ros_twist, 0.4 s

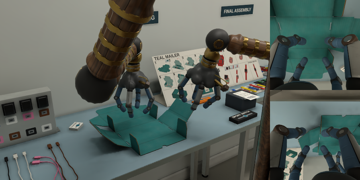R 468 -150 169, 33 4 -94, 66 71 26, 68, tips 0 -49 179, 39 0 179, 0 39 179, -39 0 179. L 631 51 123, 0 1 -100, -71 70 0, 80, tips 0 51 179, 48 0 179, 0 -49 179, -48 0 179. Base. Camera -293 558 590, 82 -46 -34, -50 -87 -4

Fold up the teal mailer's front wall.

right_twist: {linear: {x: 0.000, y: 0.012, z: -0.020}, angular: {x: 0.01, y: -0.02, z: 0.00}}
right_gripper: {position: 0.038}
right_thumb: {thumb_x: 0.000, thumb_y: 0.041, thumb_z: 0.000}
right_index: {index_x: -0.014, index_y: 0.000, index_z: 0.001}
right_middle: {middle_x: 0.000, middle_y: -0.014, middle_z: 0.001}
right_ring: {ring_x: 0.014, ring_y: 0.000, ring_z: 0.001}
left_twist: {linear: {x: 0.003, y: -0.009, z: -0.013}, angular: {x: 0.03, y: 0.00, z: 0.00}}
left_gripper: {position: 0.081}
left_thumb: {thumb_x: 0.000, thumb_y: 0.001, thumb_z: 0.004}
left_index: {index_x: 0.032, index_y: 0.000, index_z: 0.010}
left_middle: {middle_x: 0.000, middle_y: -0.029, middle_z: 0.010}
left_ring: {ring_x: -0.030, ring_y: 0.000, ring_z: 0.010}
cmd_vel: {linear: {x: 0.000, y: 0.000}, angular: {z: 0.000}}
